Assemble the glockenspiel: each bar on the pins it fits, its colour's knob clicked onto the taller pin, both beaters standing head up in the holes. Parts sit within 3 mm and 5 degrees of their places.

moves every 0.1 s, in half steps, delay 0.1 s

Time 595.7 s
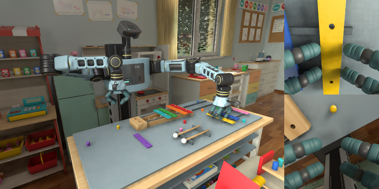C516 R468566438499600500400499500021t519482609i519519609m481519609r481482609e392512435 L604594444500600500414500449024t519520609i519480609m481480609r481520609e587527518

hold
hold
L498498500
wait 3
R505498493500494500500t500498500i500502500m500502500r500498500 Lt500495500i500505500m500505500r500495500
R513496484500488500500 L500498502
R529504465500480500500 Lt500495500i500505500m500505500r500495500
R542514446500476498500 Lt500501500i500501500r500499500
R555528428500472498500 Lt500498499i500504498m500504498r500496498
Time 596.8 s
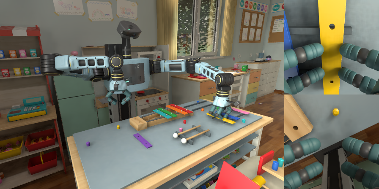C516 R470566436499600501400499494024t519480609i519520609m481520609r481480609e394512434 L604593444500600500414500449016t519516609i519483609m481483609r481516609e586527518

R563536416500470498500 L500500502t500497498i500505497m500505497r500495497
R568544410498468498500e574506471 L500496502t500496498i500506497m500505497r500494497
R570548407498468498500e579506475 L500490502t500496498i500506496m500506496r500494496
R570552407498468498500 L496478503i500507496m500507496r500493496
R568554408497468496500 L491464506t500495497i500507495m500507495r500492495
